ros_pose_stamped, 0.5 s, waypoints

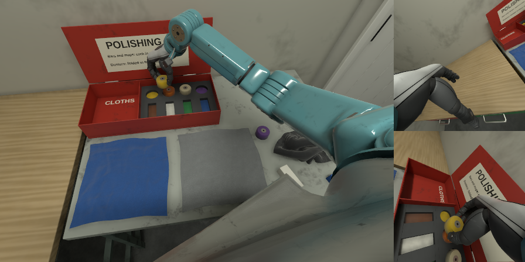R 632 -213 956, -1 0 -100, 92 40 -1, 38, tips 15 19 124, 21 73 125, 4 72 125. L 334 458 1198, 0 0 -100, -100 0 0, 96, tips 15 12 123, 21 -106 124, 4 -106 125. Base. Head -31 54. Camera 117 -38 1390, 50 -30 -81, -52 -85 0
right_pose: {position: {x: 0.6324, y: -0.2132, z: 0.9560}, orientation: {x: -0.548, y: -0.836, z: 0.003, w: 0.003}}
right_gripper: {position: 0.0381}
right_thumb: {thumb_x: 0.0150, thumb_y: 0.0192, thumb_z: 0.1244}
right_index: {index_x: 0.0211, index_y: 0.0728, index_z: 0.1252}
right_middle: {middle_x: 0.0039, middle_y: 0.0717, middle_z: 0.1249}
left_pose: {position: {x: 0.3343, y: 0.4585, z: 1.1980}, orientation: {x: -0.707, y: 0.707, z: 0.000, w: 0.000}}
left_gripper: {position: 0.0960}
left_thumb: {thumb_x: 0.0152, thumb_y: 0.0119, thumb_z: 0.1231}
left_index: {index_x: 0.0212, index_y: -0.1056, index_z: 0.1243}
left_middle: {middle_x: 0.0041, middle_y: -0.1062, middle_z: 0.1253}
base: {forward: 0.0000, left: 0.0000, turn_left: 0.000}
head: {pan: -0.547, tilt: 0.951}

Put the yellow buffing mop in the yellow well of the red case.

right_pose: {position: {x: 0.6755, y: -0.1752, z: 0.9193}, orientation: {x: -0.533, y: -0.846, z: 0.000, w: 0.003}}
right_gripper: {position: 0.0233}
right_thumb: {thumb_x: 0.0150, thumb_y: 0.0322, thumb_z: 0.1214}
right_index: {index_x: 0.0206, index_y: 0.0637, index_z: 0.1235}
right_middle: {middle_x: 0.0039, middle_y: 0.0687, middle_z: 0.1239}
left_pose: {position: {x: 0.3342, y: 0.4585, z: 1.1980}, orientation: {x: -0.707, y: 0.707, z: 0.000, w: 0.000}}
base: {forward: 0.0000, left: -0.0001, turn_left: 0.000}
head: {pan: -0.545, tilt: 0.951}
